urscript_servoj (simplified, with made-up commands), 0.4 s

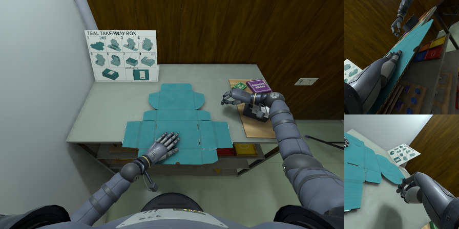R joints 31 31 -9 57 96 -68 -82, 623 -286 854, 26 41 -87, 47 74 49, 0, tips 14 58 117, 24 52 123, 4 46 122, -12 51 122, -27 53 109. L joints -13 24 -35 106 20 -16 -15, 388 31 744, 40 -27 -88, -61 64 -47, 30, tips 56 -104 74, 27 -145 95, 4 -155 101, -17 -145 97, -40 -123 85. Torso joints 736. Base. Head 0 54. Camera 122 0 1438, 59 0 -81, 0 -100 0
right: servoj([0.5400, 0.5343, -0.1590, 0.9933, 1.6744, -1.1933, -1.4345])
right: rq_move(255)
right: set_thumb([0.014, 0.058, 0.117])
right: set_index([0.024, 0.052, 0.123])
right: set_middle([0.004, 0.046, 0.122])
right: set_ring([-0.012, 0.051, 0.122])
right: set_little([-0.027, 0.053, 0.109])
left: servoj([-0.2186, 0.4153, -0.6189, 1.8424, 0.3420, -0.2851, -0.2586])
left: rq_move(175)
left: set_thumb([0.056, -0.104, 0.074])
left: set_index([0.027, -0.145, 0.095])
left: set_middle([0.004, -0.155, 0.101])
left: set_ring([-0.017, -0.145, 0.097])
left: set_little([-0.040, -0.123, 0.085])
set_torso([0.736])
set_base([0.000, 0.000, 0.0000])
set_head([0.0000, 0.9430])

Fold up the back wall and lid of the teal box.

right: servoj([0.5433, 0.5331, -0.1598, 0.9880, 1.6740, -1.1942, -1.4361])
right: rq_move(254)
right: set_thumb([0.010, 0.042, 0.122])
right: set_index([0.025, 0.057, 0.125])
right: set_middle([0.003, 0.050, 0.125])
left: servoj([-0.2231, 0.3826, -0.6374, 1.6831, 0.2385, 0.0542, -0.3538])
left: rq_move(177)
left: set_index([0.027, -0.144, 0.096])
left: set_middle([0.005, -0.154, 0.102])
left: set_little([-0.040, -0.122, 0.086])
set_base([0.000, 0.000, -0.0002])
